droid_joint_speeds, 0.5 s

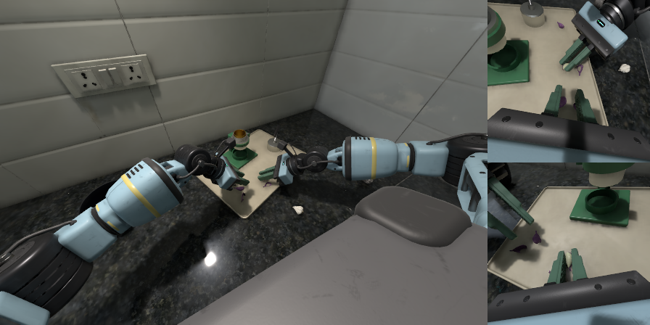R joints 87 74 -92 109 -86 18 -25, 510 -291 21, 53 57 -63, 73 -68 0, 12. L joints 90 -1 -77 71 -99 55 -27, 498 -203 66, 0 -68 -74, -100 1 0, 26. Torso joints 439. Base. Head -27 45. Camera 168 -37 513, 63 -32 -71, -46 -89 0

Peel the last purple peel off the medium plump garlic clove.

[0.03, 0.03, 0.02, 0.04, -0.02, 0.05, 0.05, 0.90, 0.00, 0.00, 0.00, 0.00, 0.00, 0.00, 0.00, 0.76, 0.000, 0.000, 0.000, 0.000, 0.00, 0.00]
